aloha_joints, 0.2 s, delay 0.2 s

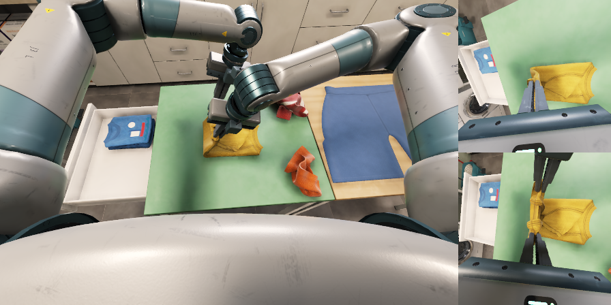R joints 87 23 -99 134 -118 71 -65, 436 35 977, 19 34 -92, 5 -94 -33, 6. L joints 92 10 -101 91 -88 99 85, 570 46 976, -6 34 -94, 6 -94 -34, 4. Torso joints 764. Base. Head 0 63. Camera 120 0 1469, 45 0 -89, 0 -100 0
[1.600, 0.172, -1.768, 1.593, -1.540, 1.726, 1.486, 0.03, 1.519, 0.394, -1.725, 2.341, -2.059, 1.244, -1.133, 0.05, 0.764, 0.000, 0.000, 0.000, -0.001, 1.101]

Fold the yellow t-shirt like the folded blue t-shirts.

[1.576, 0.024, -1.835, 1.448, -1.548, 1.719, 1.485, 0.05, 1.434, 0.560, -1.766, 2.392, -2.191, 1.154, -1.200, 0.05, 0.762, 0.000, 0.000, 0.000, -0.001, 1.101]
